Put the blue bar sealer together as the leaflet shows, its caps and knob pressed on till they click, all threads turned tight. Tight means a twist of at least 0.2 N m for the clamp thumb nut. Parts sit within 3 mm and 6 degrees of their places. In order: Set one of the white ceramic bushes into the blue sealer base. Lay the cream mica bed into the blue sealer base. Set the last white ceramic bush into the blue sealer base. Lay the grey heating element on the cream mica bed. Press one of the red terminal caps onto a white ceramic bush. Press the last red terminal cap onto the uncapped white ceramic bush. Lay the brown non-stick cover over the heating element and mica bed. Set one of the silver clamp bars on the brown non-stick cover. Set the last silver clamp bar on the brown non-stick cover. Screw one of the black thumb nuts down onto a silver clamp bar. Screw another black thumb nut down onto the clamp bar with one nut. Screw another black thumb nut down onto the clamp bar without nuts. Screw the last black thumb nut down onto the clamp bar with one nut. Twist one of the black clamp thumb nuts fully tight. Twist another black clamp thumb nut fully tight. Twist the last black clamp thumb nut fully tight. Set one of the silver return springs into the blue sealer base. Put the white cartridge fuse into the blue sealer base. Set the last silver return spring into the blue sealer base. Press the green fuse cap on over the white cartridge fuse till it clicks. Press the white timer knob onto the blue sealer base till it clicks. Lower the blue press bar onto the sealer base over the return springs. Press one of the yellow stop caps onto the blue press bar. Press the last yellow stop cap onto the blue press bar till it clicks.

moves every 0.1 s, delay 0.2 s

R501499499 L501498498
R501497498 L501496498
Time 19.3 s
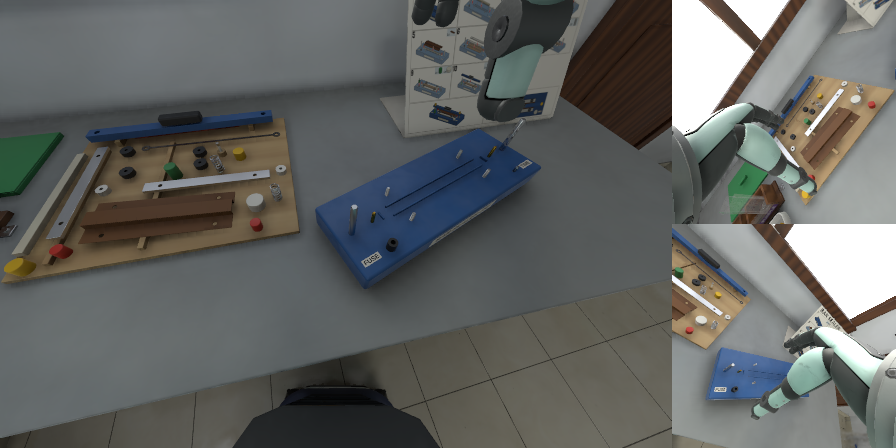C557 R511511282500600500500500600081t513490603i518589604m503590605e582489266 L415513278500600500500500400081t513510603i518411604m503410605e369519224 E500534

R501492497e502491494 L501492497e500493497
R501486497501500500500e504483488 L501487496501500500500e500486493
R501482496e504478488 L501482495e500480490
R501479496e503476488 L501479496e500475489
R501476498e503474487 L501475497e501470488
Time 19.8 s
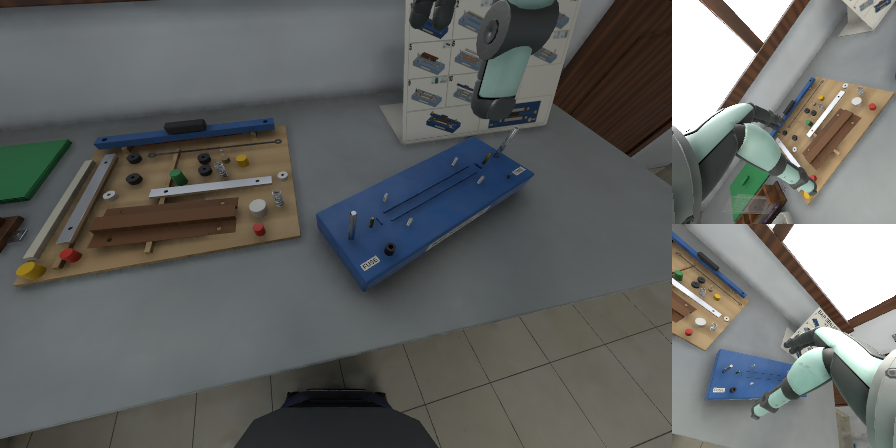C555 R511511284500600501500499600081t513490603i518589604m503590605e582489265 L415514280500600500500500400081t513510603i518411604m503410605e369520225 E500534

R502473499e502473487 L501472498e503467487
R502476499501500500500e502475489 L501475499501500500500e502469487
R501478499e501477491 L501478499e501471487
R501479500e501478492 L501479499e502471488
R501480500e501479493 L501480499e502472489
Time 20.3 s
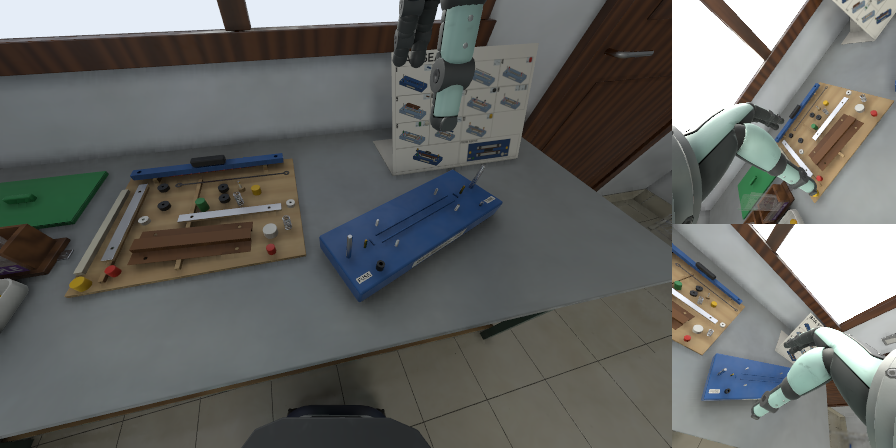C551 R511515293501600501500499600081t513490603i518589604m503590605e583491267 L415517289500600501500501400081t513510603i518411604m503410605e370521229 E500534

R501480499e501479493 L501480499e502472489
R501479499e501478492 L501478499e503470488
R501480499e501478493 L502479499e503470489
R501480499e501478493 L502479498e503470489
R501478500e500478493 L501478499e504468488
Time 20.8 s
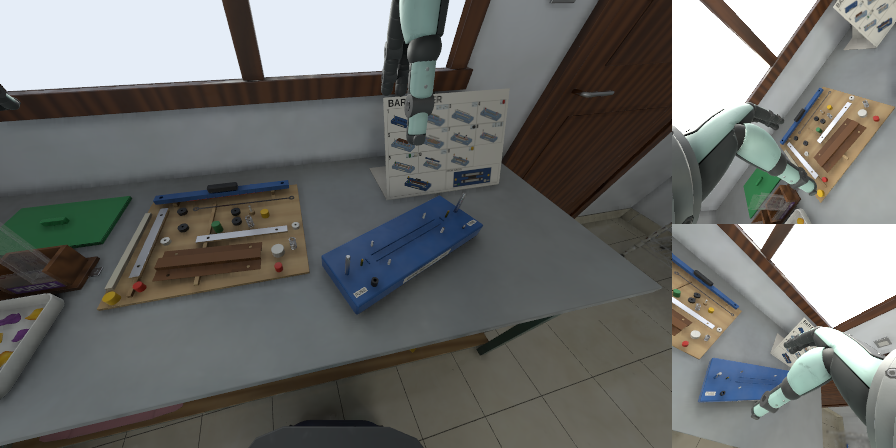C547 R511519302501600501500499600081t513490603i518589604m503590605e583493271 L415521298500600501501501400081t513510603i518411604m503410605e371520230 E500534

R501479500e500479494 L501479499e504469488
R501480499e500479493 L501479499e505469489
R502481499e500480494 L501480500e505470490
R502481500e500480495 L501480499500500500500e505470491
R501478500500500501500e499478494 L501478499e506468490
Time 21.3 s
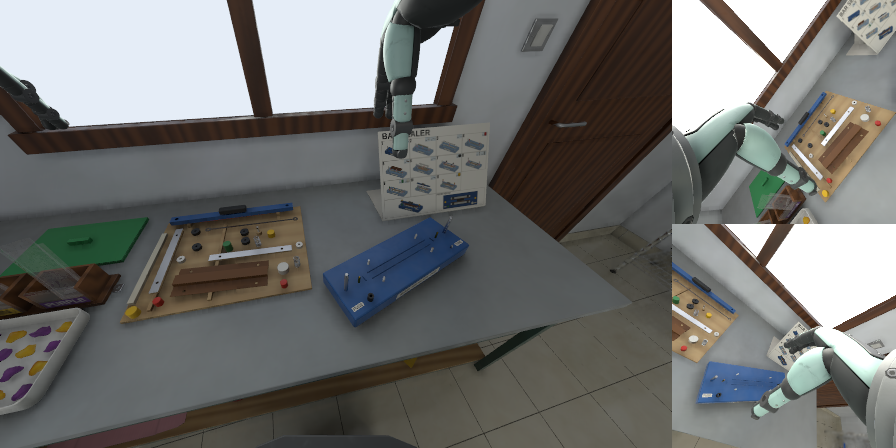C543 R511523310501600501500499600081t513490603i518589604m503590605e583495274 L415525306500600501501501400081t513510603i518411604m503410605e373517232 E500534

R501479499e499478494 L501479499e506468490
R502479499500500500500e499478494 L501479499e507468491
R502479500e499479495 L501479500e507468492
R501479500e499479495 L501479500500500500500e508468492
R501480500e498479495 L501479500e508469492
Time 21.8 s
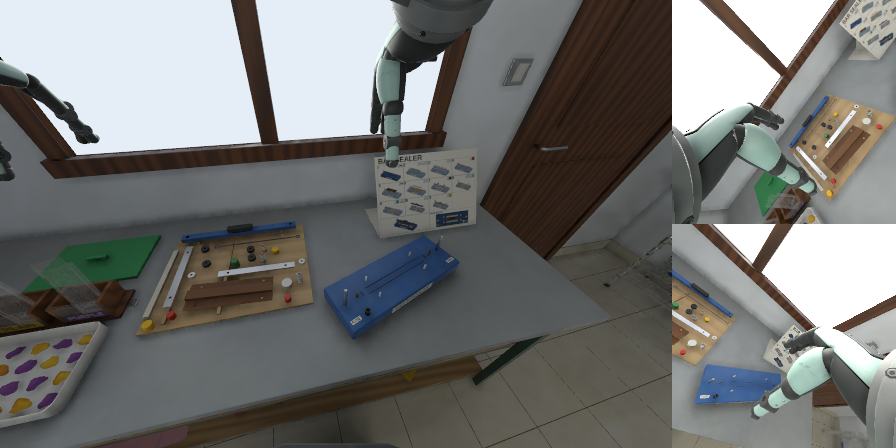C540 R511525317500600501500499600081t513490603i518589604m503590605e583497278 L415527313500600501501501400081t513510603i518411604m503410605e376513233 E500534

R501482500e499480496 L502481500e507471493
R501485500499500500500e500481497 L502485500e505473494
R501490500e500485498 L501490499e504478495
R501494500e500493499 L501494499500500500500e504487497
Re501499500 L501497500e504495499
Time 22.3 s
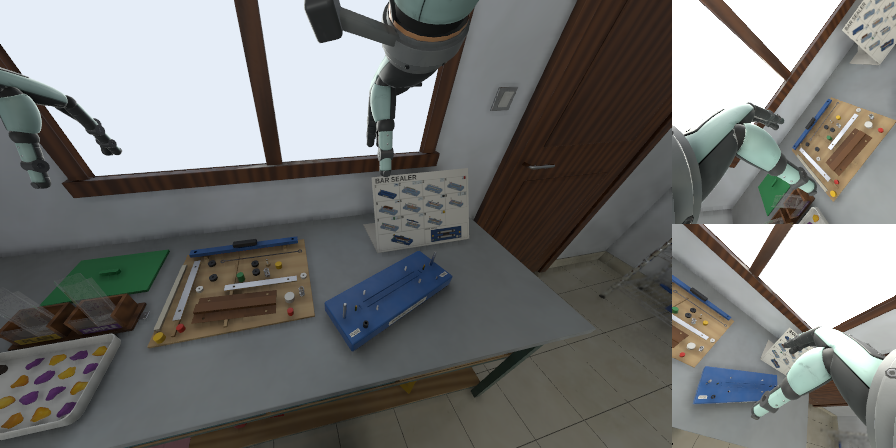C538 R511528323500600500500500600081t513490603i518589604m503590605e582497280 L415531319500600500500500400081t513510603i518411604m503410605e380509234 E500534

L501498500500500500500e502499500
hold
hold
hold
B500501503
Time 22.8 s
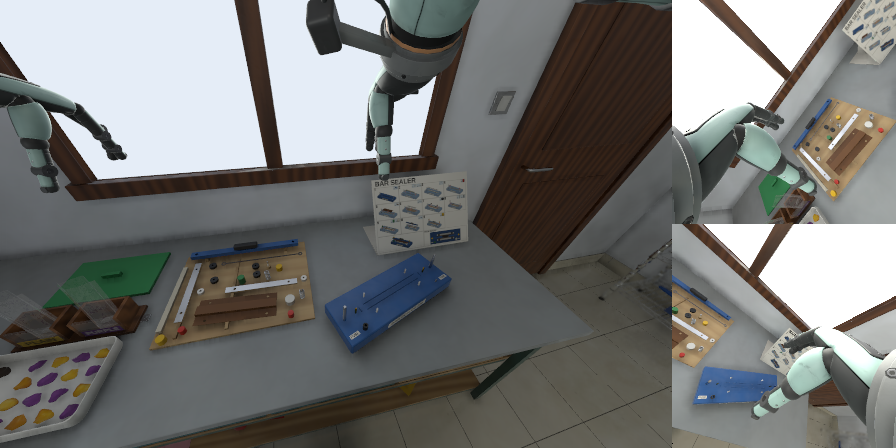C538 R511529324501600500500500600081t513490603i518589604m503590605e582497280 L415532320500600500500500400081t513510603i518411604m503410605e381507233 E500534

B502506511
B504512522
R497499500500500500500 B506519533
B507524543
B509530553
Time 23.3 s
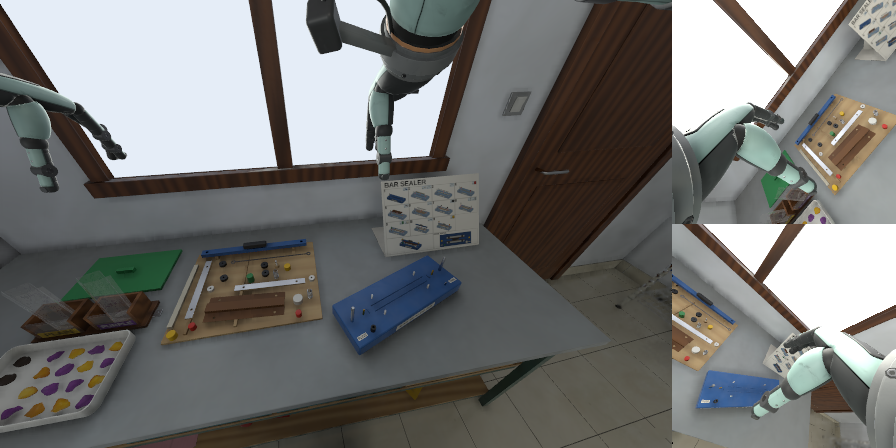C538 R510529324500600500500500600081t513490603i518589604m503590605e582497280 L414531320500600500501500400081t513510603i518411604m503410605e381507235 E500534

B510534561
B510537567
B510540572
B511542575
B511543576
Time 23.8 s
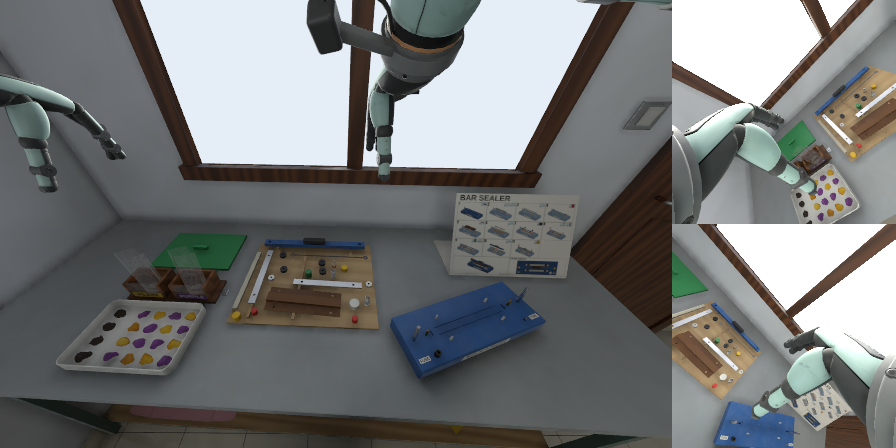C538 R511529324500600500500500600081t513490603i518589604m503590605e586497277 L415531320500600500500500400081t513510603i518411604m503410605e384507235 E500534

R499498499 B511542575
B511541573
B510538569
B509535563
B509530555
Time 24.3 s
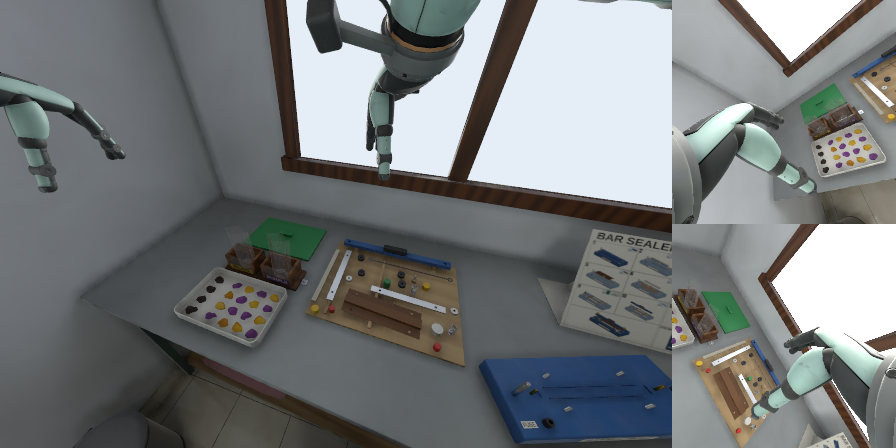C538 R511529324500600500500500600081t513490603i518589604m503590605e586497277 L415532320500600500500500400081t513510603i518411604m503410605e384507235 E500534

B508525546
B506520536
B504514525
B502508514
hold
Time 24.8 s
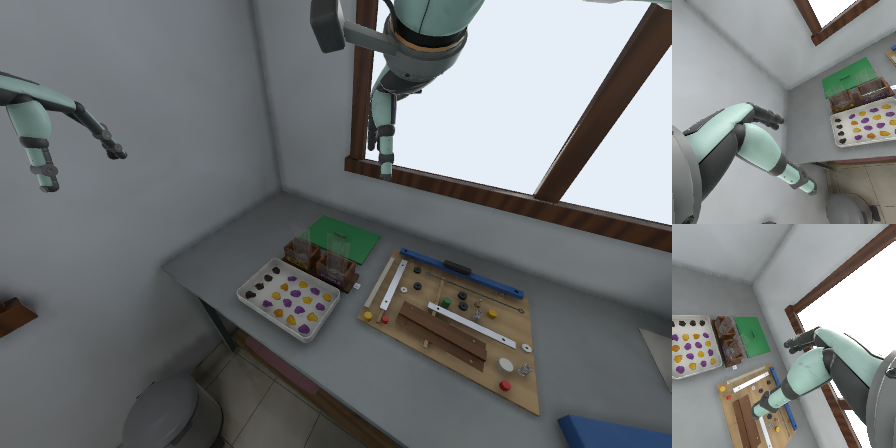C538 R511529324500600500500500600081t513490603i518589604m503590605e585497279 L415531320500600500500500400081t513510603i518411604m503410605e384507234 E500534

hold
hold
hold
hold
hold
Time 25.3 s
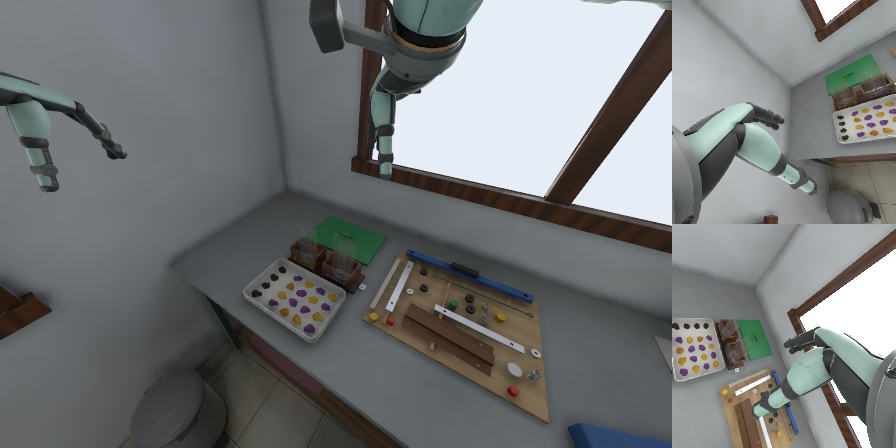C538 R511529324500600500500500600081t513490603i518589604m503590605e582497281 L415531320500600500500500400081t513510603i518411604m503410605e381507233 E500534

hold
hold
hold
hold
R501499499
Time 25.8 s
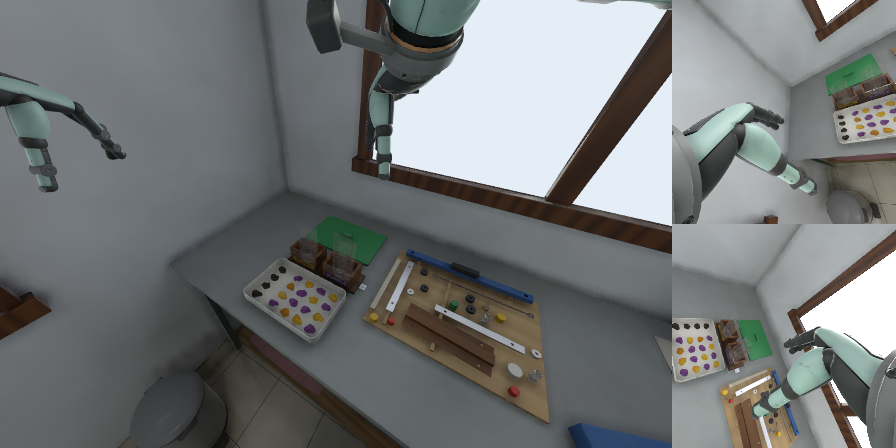C538 R511529324500600500500500600081t513490603i518589604m503590605e583497280 L415531320500600500500500400081t513510603i518411604m503410605e382507233 E500534

R499501499498500502500
R496506498496500506500
R494510497493501510500
R491513495489501514500e507514510
R489516494485502518500e509518512
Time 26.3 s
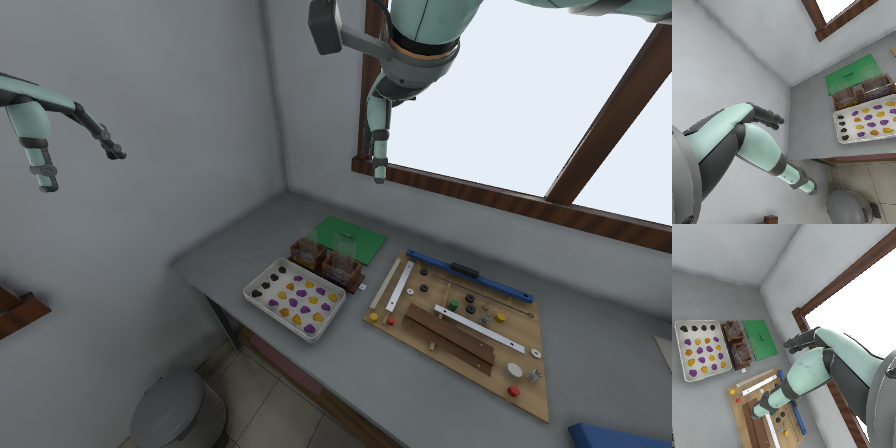C538 R509531323494600495500505600081t513490603i518589604m503590605e583498282 L415531320500600500500500400081t513510603i518411604m503410605e382507233 E500534

R486516492481504522500e512524515
R485514491476506526500e514529515
R484511490472509530500e517535515
R485505491468513533500e520541514
R489497494463516536500e521544511
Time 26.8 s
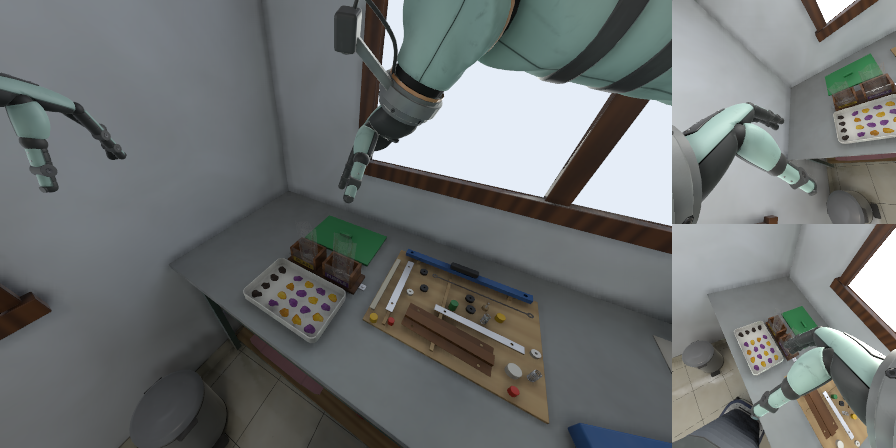C538 R499540319454581463499540592081t513490603i518589604m503590605e588509289 L415531320500600500500500400081t513510603i518411604m503410605e381507233 E500534

R495489500458519538500e525549506
R503482508452521538500e525552502
R514479519447523539500e526553495
R527479532443525539500e527553489
R542484542439526539500e526553483
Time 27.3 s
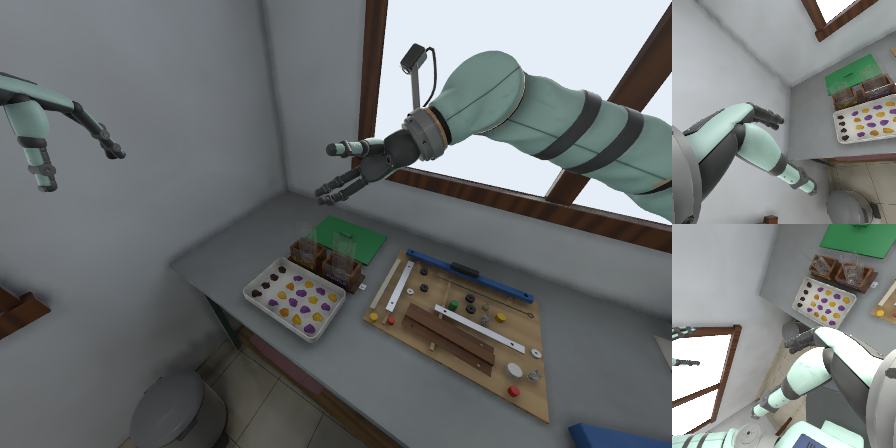C538 R494532319409494458476589540081t513490603i518589604m503590605e600534293 L415531320500600500500500400081t513510603i518411604m503410605e381507233 E500534

R556494551437526540500
R570507555435525541500
R581523555435524542500
R588539549436523542500
R592554539438523543500
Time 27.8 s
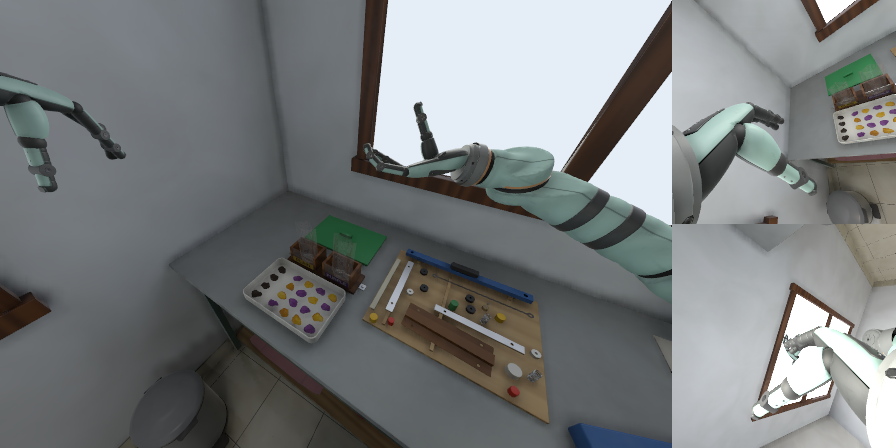C538 R524528349444437554418548470081t513490603i518589604m503590605e615561282 L415531320500600500500500400081t513510603i518411604m503410605e381507233 E500534

R592566526441524544500
R589574512445525543500
R587579498449527542500
R583580485453530539500
R579580473456531535500e507507459
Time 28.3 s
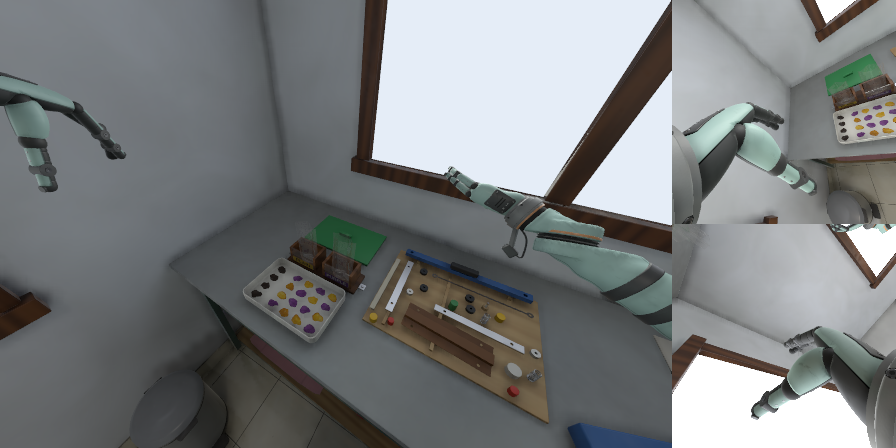C538 R576566367506518598413453514081t513490603i518589604m503590605e625576259 L415531320500600500500500400081t513510603i518411604m503410605e381507233 E500534

R573576462459531530500e505504462
R563569453462530525500e503504466
R552560447465528522500e502501469
R541548447470525518500e501500474
R530536450475520514500e500498478
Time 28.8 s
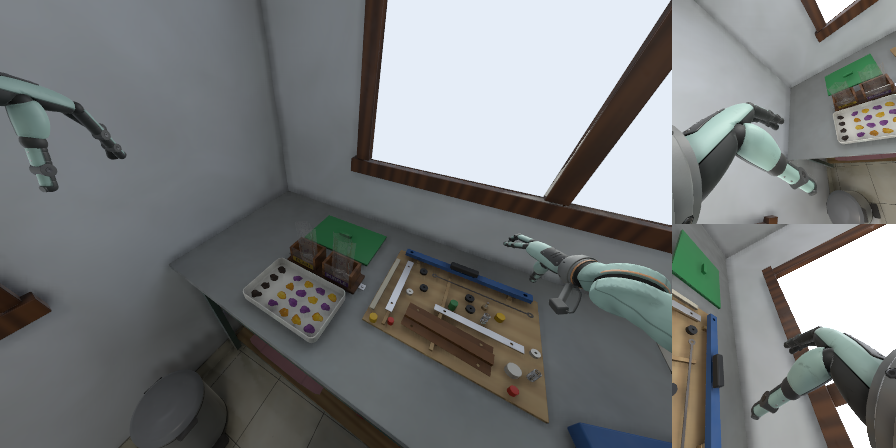C538 R616610347516588545475460588081t513490603i518589604m503590605e629580237 L415531320500600500500500400081t513510603i518411604m503410605e381507233 E500534

R522527456480516511500e500497482
R515518465484512508500e500497487
R510511475489509506500e500498492
R505505486493505503500e501496496
R502501494497502501500e501497499
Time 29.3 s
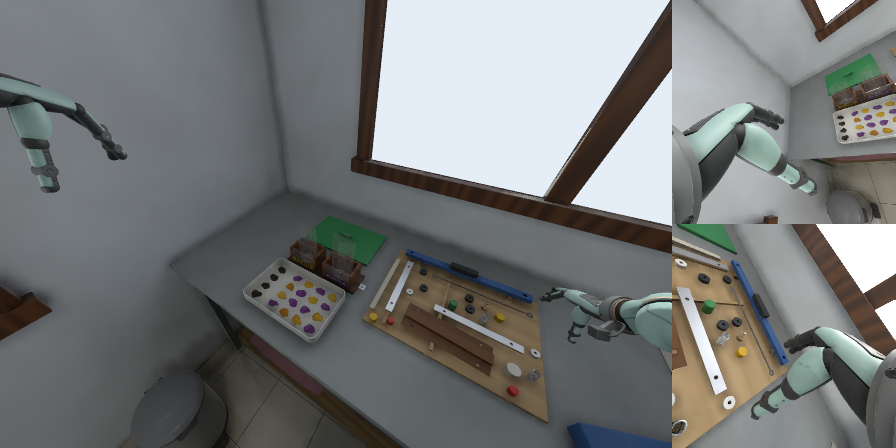C538 R629628322502600504511496599081t513490603i518589604m503590605e629579225 L415531320500600500500500400081t513510603i518411604m503410605e381507234 E500534

R500499498
hold
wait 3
R499497499
hold
R499497499
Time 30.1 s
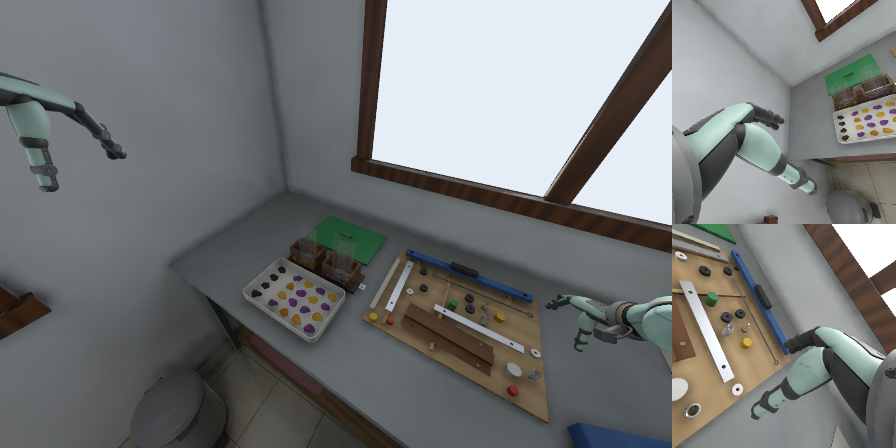C538 R630629320500600500514500599081t513490603i518589604m503590605e629578223 L415531320500600500500500400081t513510603i518411604m503410605e381507233 E500534

hold
hold
E499500
E485503
E458508
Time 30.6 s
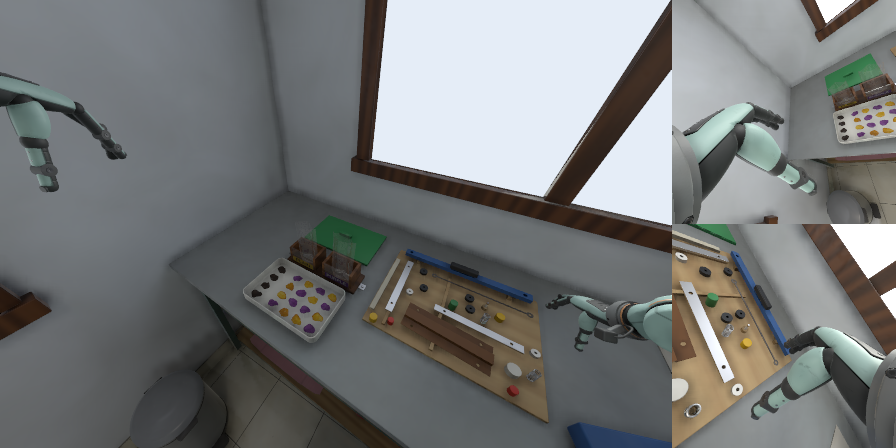C538 R630628320500600500514500599081t513490603i518589604m503590605e630578223 L415531320500600500501500400081t513510603i518411604m503410605e381507233 E500534

E424514
E394519
E375523
E370524
E380522
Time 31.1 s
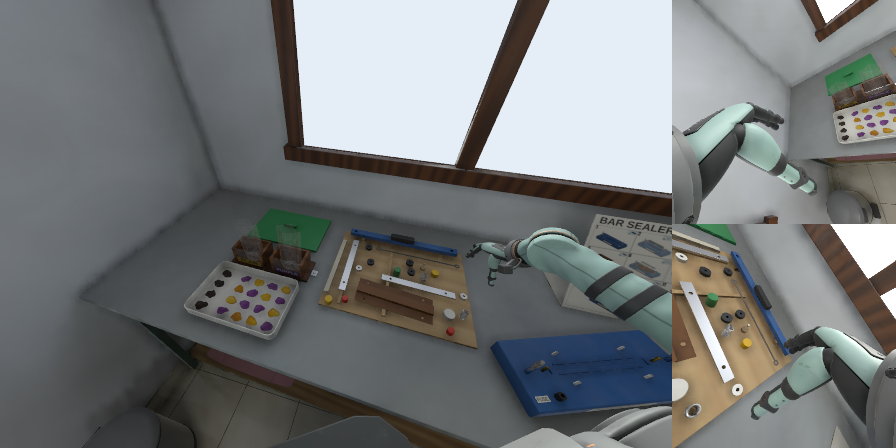C541 R592627360500600500480500598081t513490603i518589604m503590605e624577269 L389530287500600500534500406081t513510603i518411604m503410605e386506194 E480538

E405518
E440511
hold
hold
hold
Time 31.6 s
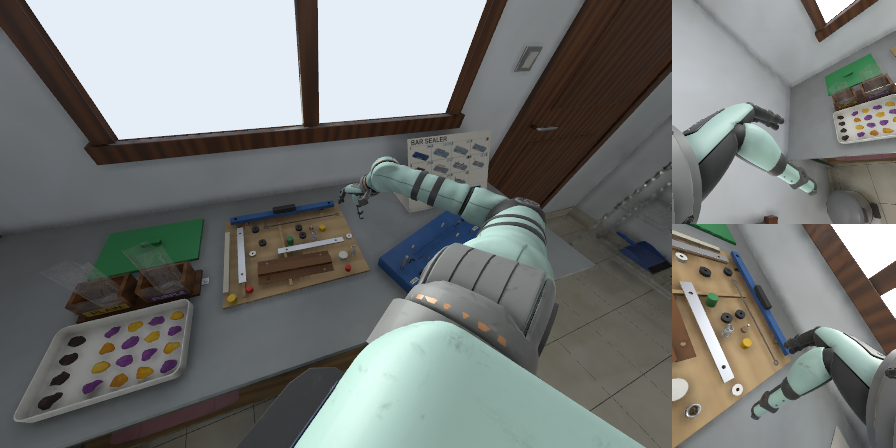C546 R511625391500600500433500574081t513490603i518589604m503590605e585575329 L374528224500600500578500437081t513510603i518411604m503410605e420504143 E449544

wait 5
Ri501500500
Ri502500500m501500500
Rm502500500
hold
hold
hold
hold
R503504499500501500500t500501500i500496501m500498500
R504512498t500507501i500490501m500493500
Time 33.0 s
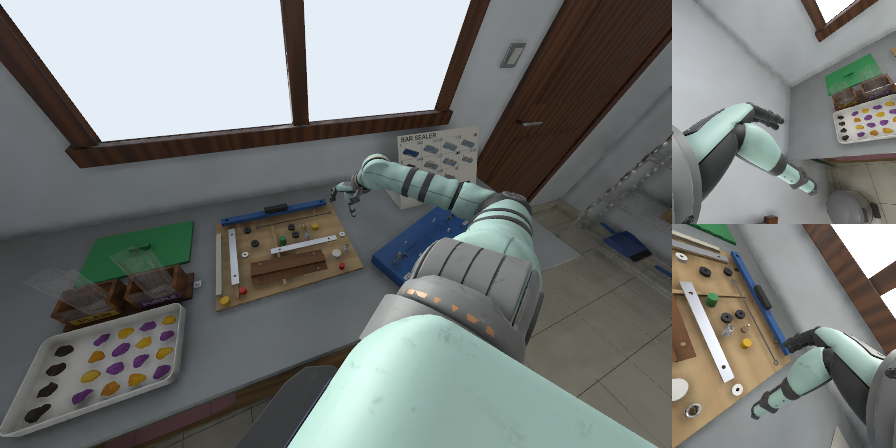C546 R507625391500600500431500572081t513490603i520589604m505590605e583575331 L374528221500600500579500439081t513510603i518411604m503410605e422504141 E448544

R504524498500501500500t500511501i500486501m500488500
R504534499500502500500t500515501i500488500m500488500
R502538499t500513500i500489500m500488500
R501535499t500512500i500489500m500488500
R500524499t500512500i500489500m500488500
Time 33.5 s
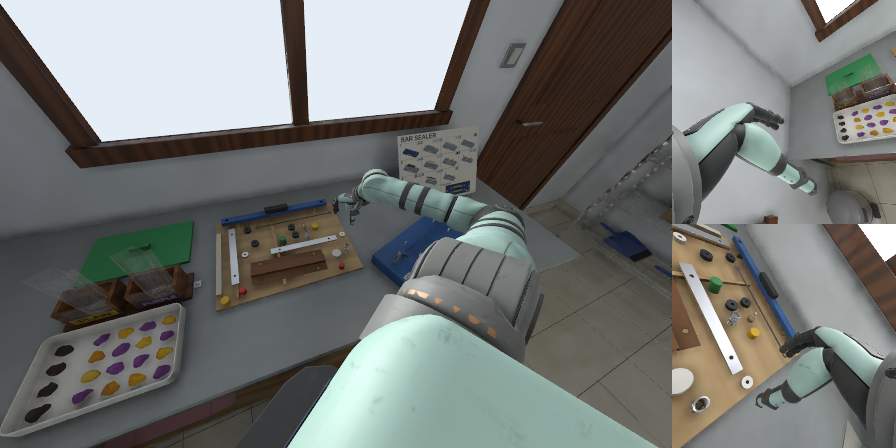C546 R509638391500600499433500574062t513502605i520574605m505578605e582581329 L374528221500600500579500439081t513510603i518411604m503410605e422504141 E448544

R500512499t500506500i500496500m500490500
R500504499t500504500i500496500m500495500
R501501499t500503500m500497500
Rt500508499i500494499m500496499
Rt500501500i500499500m500499500
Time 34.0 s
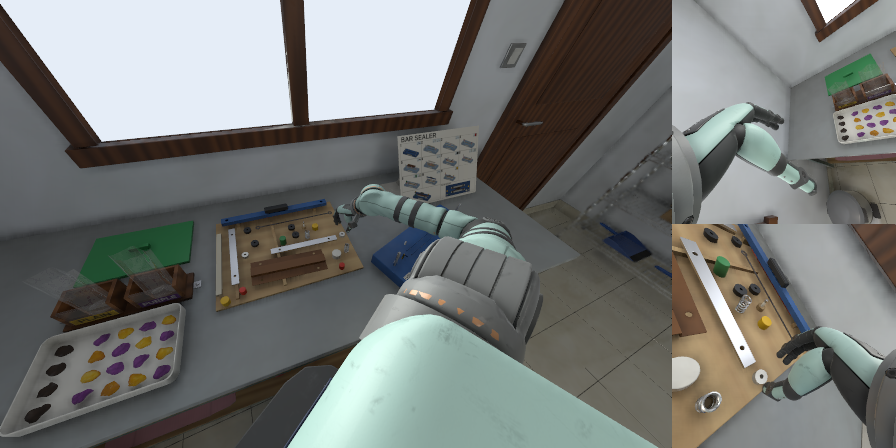C546 R509648391500600500433500574038t513514605i520564606m505564605e579589327 L374528221500600500579500439081t513510603i518411604m503410605e422504141 E448544

Rt500506499i500497499m500496499
Rt500498500i500502500m500501500
Rt500499500
hold
R500499499
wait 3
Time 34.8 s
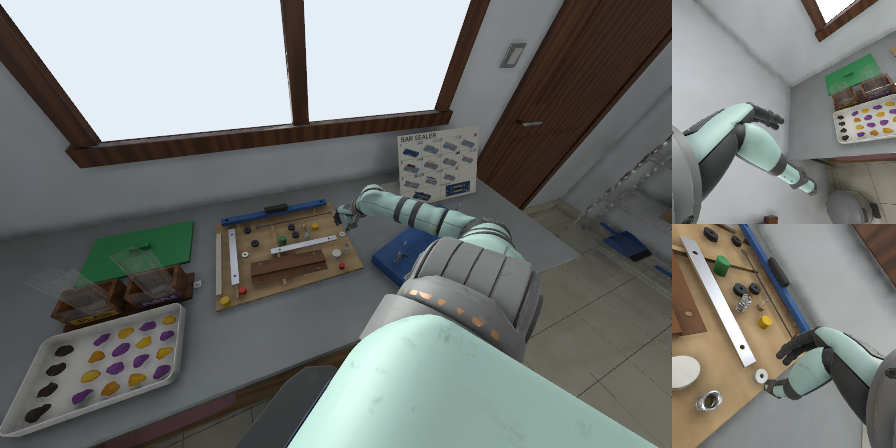C546 R509649391500600500433500574033t513517604i520562605m505562605e579589327 L374528221500600500579500439081t513510603i518411604m503410605e422504141 E448544

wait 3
R500504499
R500510500
R500516500
R500520500
R500516499e493513496
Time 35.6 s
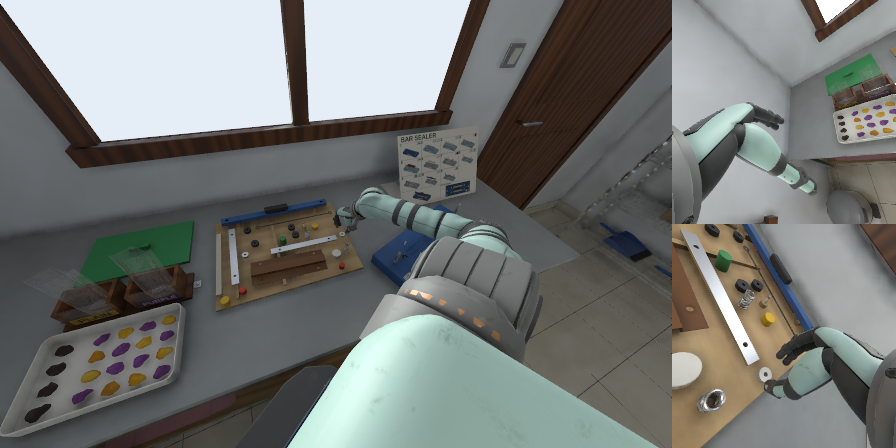C546 R509652391500600500433500574033t513517604i520562605m505562605e578591327 L374528221500600500579500439081t513510603i518411604m503410605e422504141 E448544

R500509499
hold
R500499499
hold
hold
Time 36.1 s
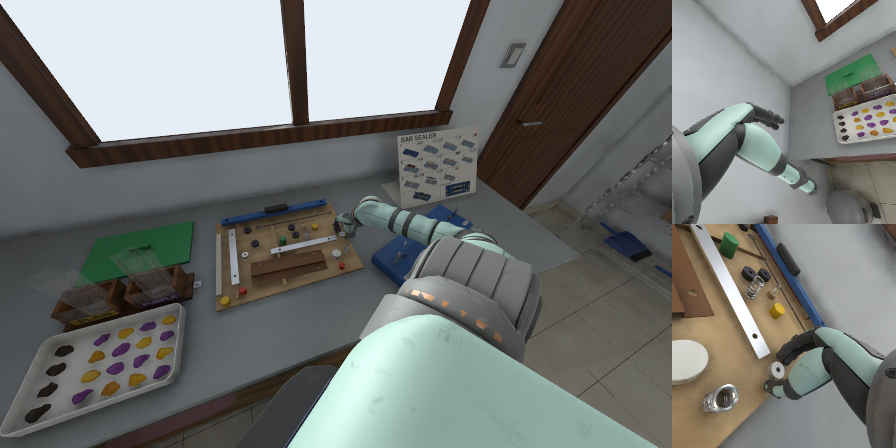C546 R509659391500600500433500574033t513517604i520562605m505562605e576596325 L374528221500600500579500439081t513510603i518411604m503410605e422504141 E448544

Rt500504500i500496500m500496500
hold
Rt500504500i500496500m500496500
Rt500504500i500496500m500496500
Ri500496500m500496500
Rt500503500i500496500m500496500
Rt500503500i500496500m500496500
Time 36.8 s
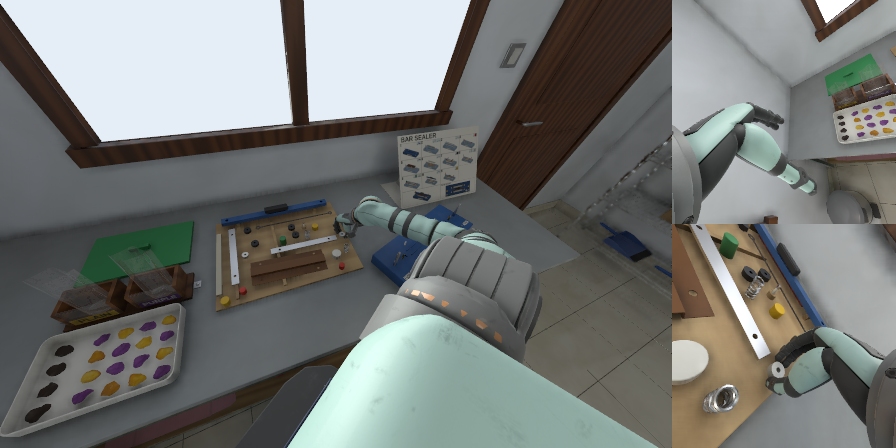C546 R509659391500600500433500574023t513522604i520557605m505557605e576596325 L374528221500600500579500439081t513510603i518411604m503410605e422504141 E448544

Rt500503500i500496500m500496500
Rt500499500i500498500m500496500
Ri500501500m500496500
Rt500504499i500499500m500500499
Rt500507499i500498500
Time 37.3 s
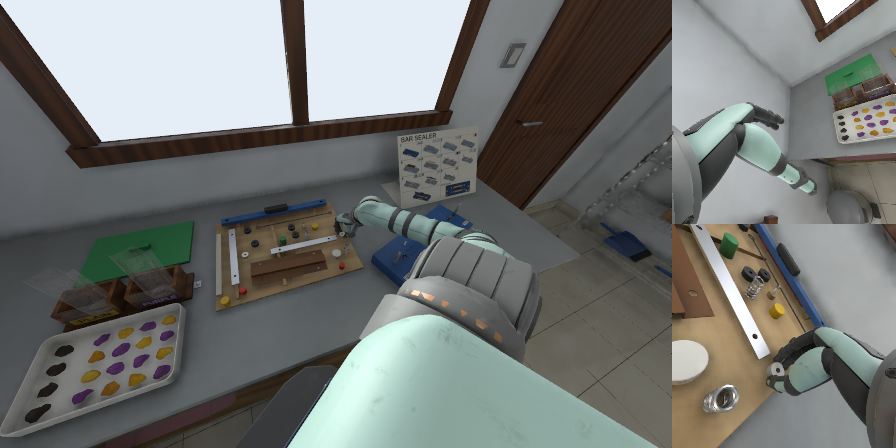C546 R509659391500600500433500574018t513523605i520553605m505552605e576596325 L374528221500600500579500439081t513510603i518411604m503410605e422504141 E448544

R500495499m500501500
R500489499t500504499i500498499m500499500
R506482500501501500500m500498500
R517476502500503500500i499497499m500497499
R530477504500506500500m500498499
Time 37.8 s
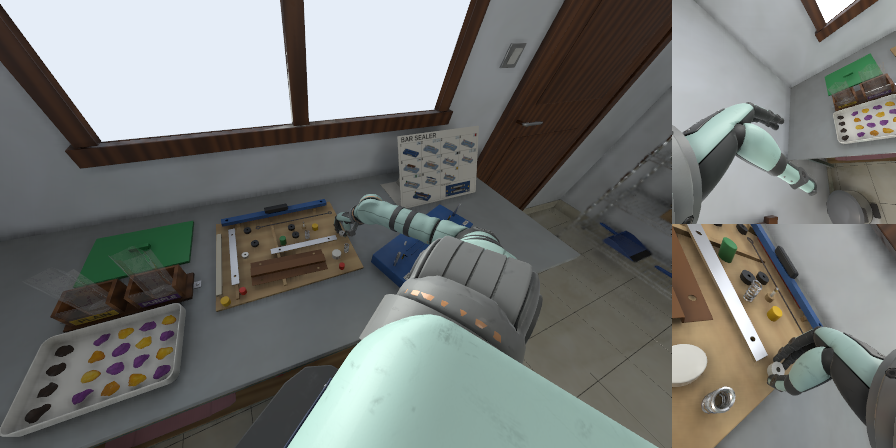C546 R509656391500600500433500574016t513525604i520554606m505553605e576595325 L374528221500600500579500439081t513510603i518411604m503410605e422504141 E448544

R542484506500509500500
R549489507500511500500t501504499
R551491508500512500500t501505499
R551491508500511500500
R551491508500511500500e515490486
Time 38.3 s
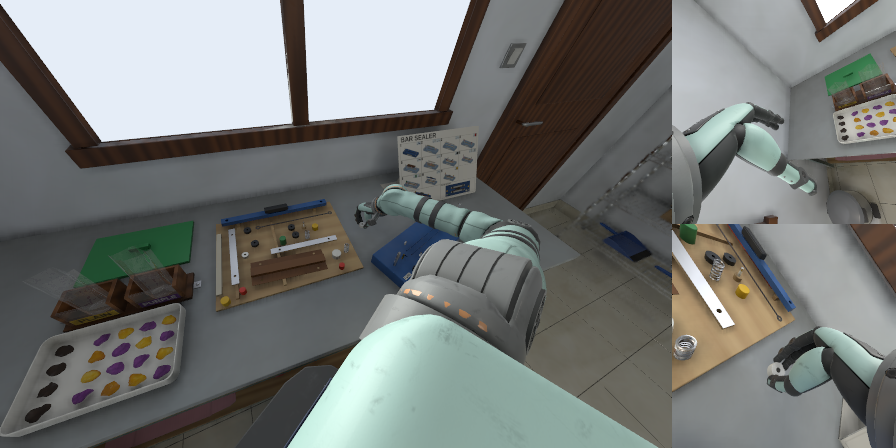C546 R529647394500600500445500584016t513524604i520553605m505553605e587585322 L374528221500600500579500439081t513510603i518411604m503410605e422504141 E448544

R551491508500511499500
R550491507500511499500
R550491508501511500500
R551492508501511500500
R550491507500511499500
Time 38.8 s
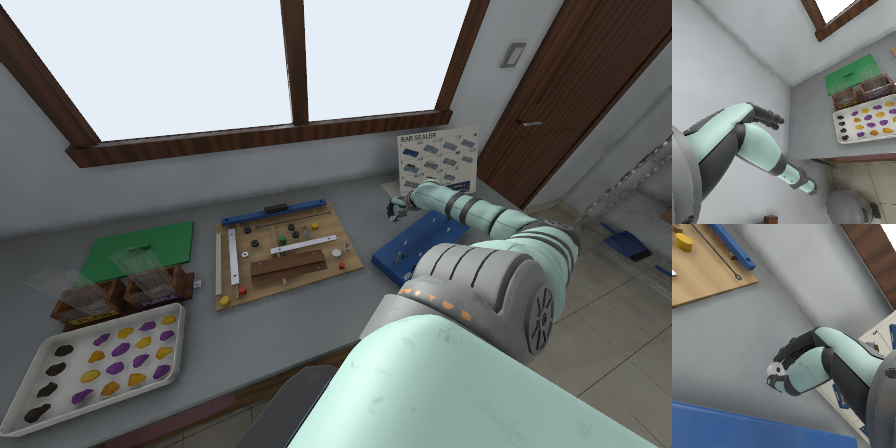C546 R558643399499600500464500593016t513524604i520553605m505553605e595578315 L374528221500600500579500439081t513510603i518411604m503410605e422504141 E448544

R550491508500512499500
R550491508500512499500
R550491508500511499500
R550491508500511499500
R550491508500511499500
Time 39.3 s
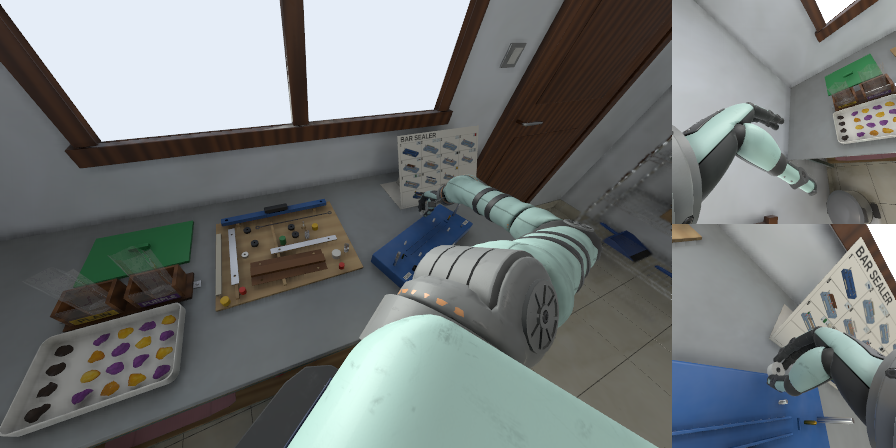C546 R586639404500600500485500599016t513524604i520553605m505553605e598574312 L374528221500600500579500439081t513510603i518411604m503410605e422504141 E448544

R545495507501510499500
R537502505501508499500
R524507504500506499500
R509508502
R501506500
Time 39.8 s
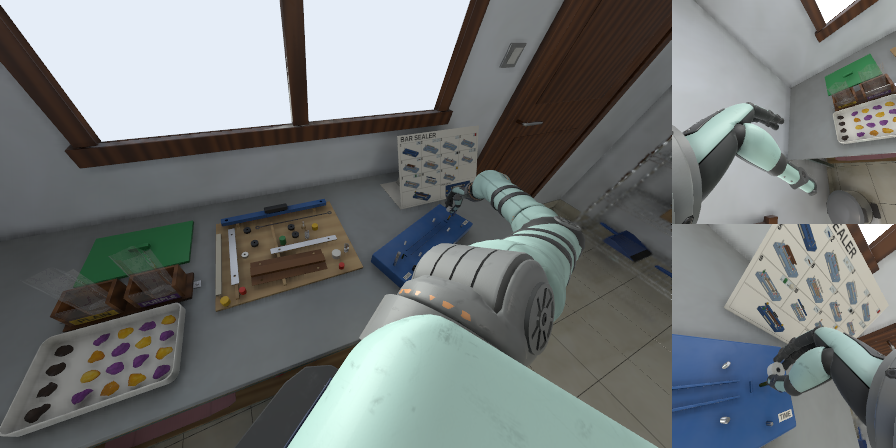C546 R610638408500600500503500600016t513524604i520553605m505553605e595576316 L374528221500600500579500439081t513510603i518411604m503410605e421504141 E448544

R499503499
hold
hold
hold
hold
hold
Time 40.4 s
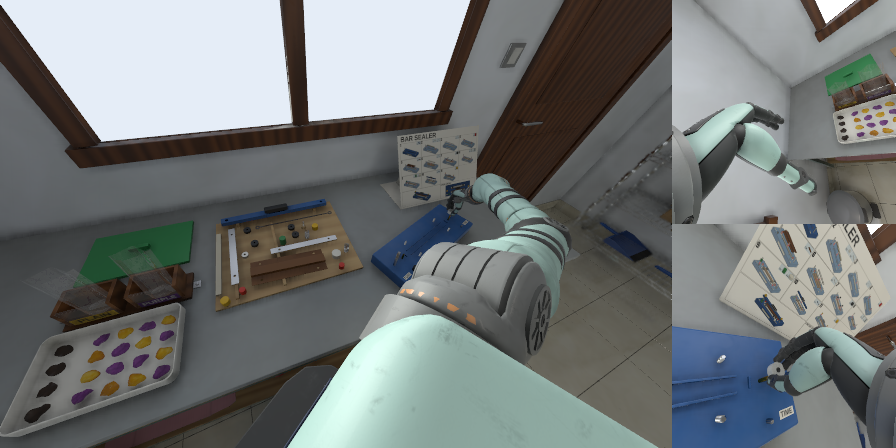C546 R612641408500600500505500600016t513524604i520553605m505553605e593578317 L374528221500600500579500439081t513510603i518411604m503410605e422504141 E448544

R499498500
hold
hold
R499498499
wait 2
R500499497
R500501494500500501500
R500504494
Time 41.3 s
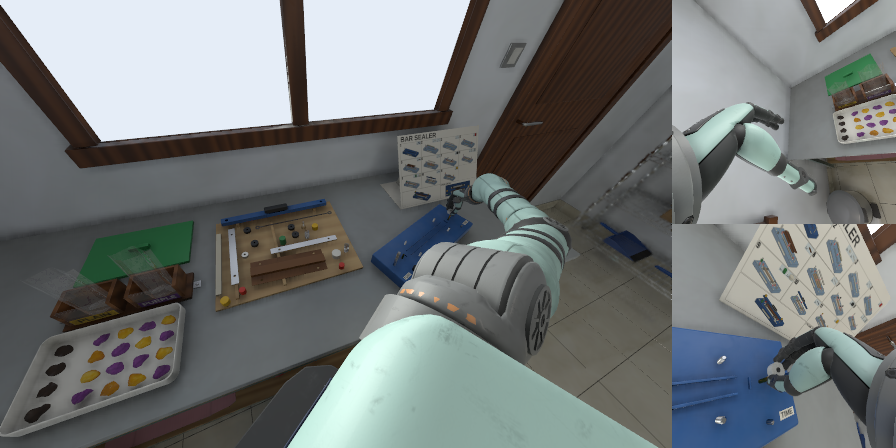C546 R611641408500600500505500600016t513524604i520553605m505553605e593578317 L374528221500600500579500439081t513510603i518411604m503410605e422504141 E448544

R499507496
R499510498
R499510499
R499509500
R499507500
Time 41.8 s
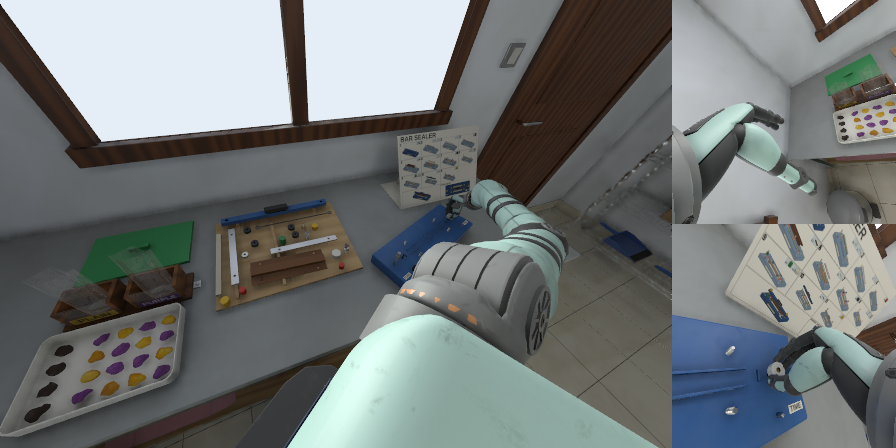C546 R611646407499600500505500600016t513524604i520553605m505553605e593580316 L374528221500600500579500439081t513510603i518411604m503410605e421504142 E448544

R499503499
hold
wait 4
Rt501502500i500498500
Rt499500500i500499500m500499500
R500497499t500499500i500501500m500501500
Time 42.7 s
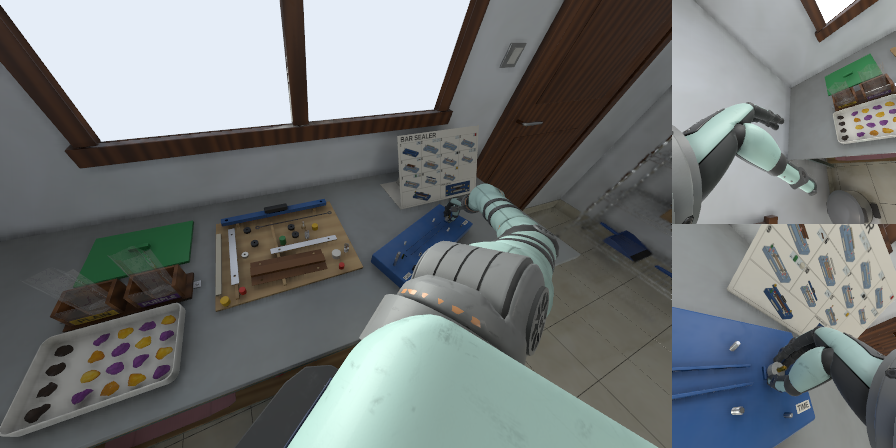C546 R611649407499600500505500600016t513524604i520553605m505553605e591583317 L374528221500600500579500439081t513510603i518411604m503410605e422504141 E448544

Rt500498500i500502500m500502500
Rt500498500i500503500m500503500
Rt500497500i500503500m500504500
Rt500497500i500505500m500505500
Rm500504500
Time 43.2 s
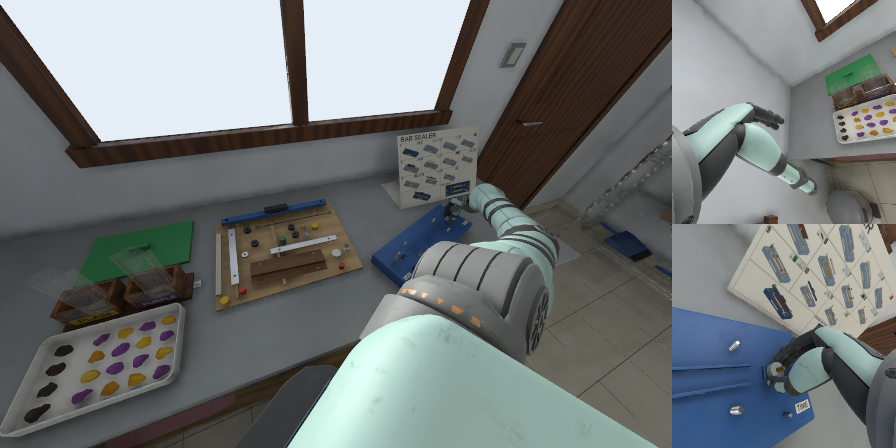C546 R612648406499600500505500600020t512522604i520555606m505554605e591583317 L374528221500600500579500439081t513510603i518411604m503410605e422504141 E448544

Rm500503500
Rt500499500
hold
hold
R499494500
R499488499
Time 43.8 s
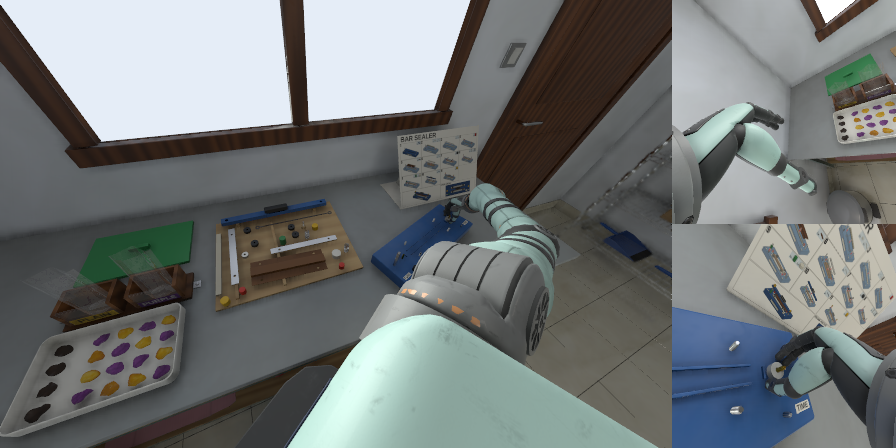C546 R612648406499600500505500600028t512519604i520560606m505560605e591583317 L374528221500600500579500439081t513510603i518411604m503410605e422504141 E448544

R493483498500498500500
R481481496501495500500
R476485494501493500500
R480492494500494500500
R487496496499496500500
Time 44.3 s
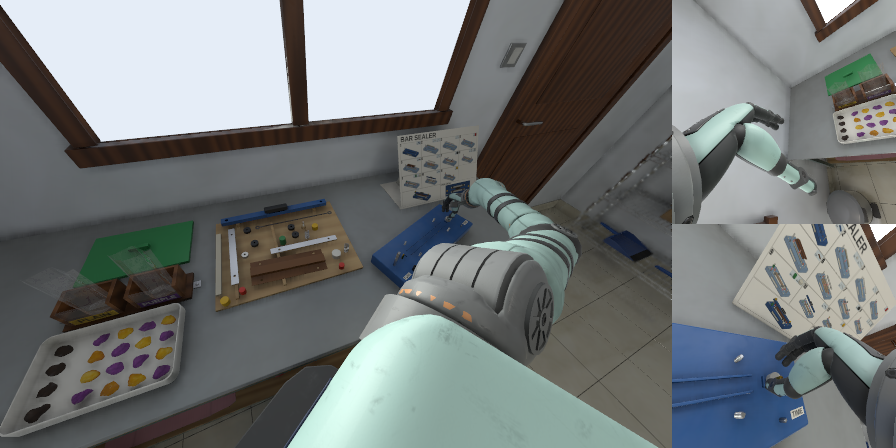C546 R606642406500600501500499600028t512519604i520560606m505560605e595579314 L374528221500600500579500439081t513510603i518411604m503410605e421504141 E448544

R494498498
R498499499500499501500
hold
hold
hold
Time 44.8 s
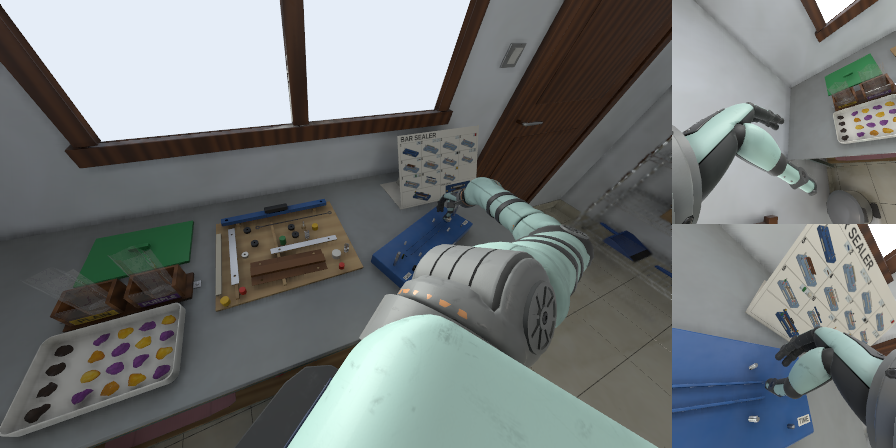C546 R602641404500600500494500600028t512519604i520560606m505560605e597577311 L374528221500600500579500439081t513510603i518411604m503410605e422504141 E448544

B502504500
R499498500 B509514502
B518526503
B525535504
B526537504
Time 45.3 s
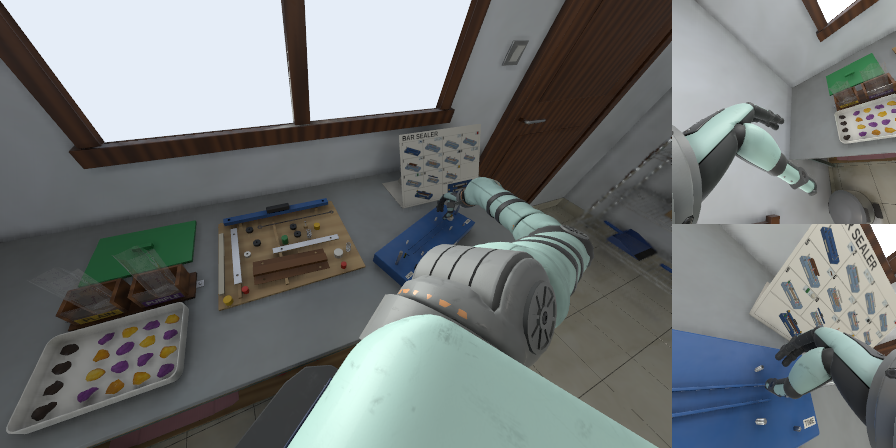C546 R600642404498600500494500600028t512519604i520560606m505560605e595577311 L374527221499600500579501439081t513510603i518411604m503410605e420504141 E448544

B523533504
B517524503
hold
hold
hold
